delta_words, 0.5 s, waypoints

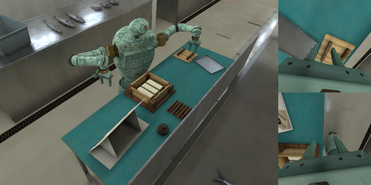R -250 974 1054, 0 100 0, -90 0 43, 60. L 516 1026 1582, -2 100 -3, -85 0 52, 43. Base. Camera 1162, 0 71 70, 100 0 0

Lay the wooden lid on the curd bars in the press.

R right 0 L right 12 down 45 away 69 cw 10 tipright 1 B500500500
